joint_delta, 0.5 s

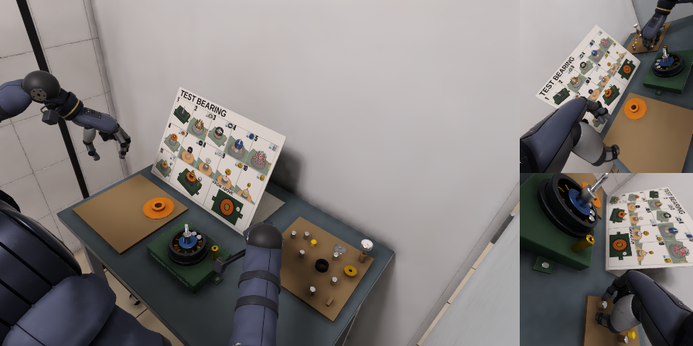R joints 12 41 -23 102 45 -54 -36, 531 -268 860, 27 -21 -94, 60 80 0, 13, tips 15 27 125, 15 67 126, 7 43 74, -10 40 66, -21 39 59. L joints 32 51 -32 120 59 -74 7, 484 195 1014, 0 0 -100, -77 63 0, 47, tips 15 -16 125, 24 -78 126, 7 -78 125, -10 -40 66, -21 -39 59. Torso joints 780. Base. Camera 20 -510 1568, 70 37 -62, 51 -86 6

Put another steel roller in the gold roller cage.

R500500500500500500500487t500511500i501489500m500500500r500500500l500500500 L500500500500500500500501t500500500i500501500m500500500r500500500l500500500 B500500500
